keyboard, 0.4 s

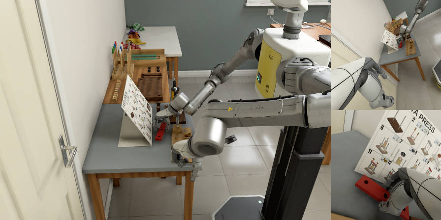R -27 974 1409, 0 100 0, -98 0 22, 30, tips 15 27 134, 26 74 136, 7 74 136, -11 44 66. L 67 635 690, 0 100 1, 53 0 -85, 34, tips 13 -16 134, 16 -86 136, 7 -47 80, -11 -43 71. Base. Camera 1007, 0 51 86, 100 0 0

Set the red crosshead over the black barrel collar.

R> r78 s1 x15 ring 0 1 -3 L> x1
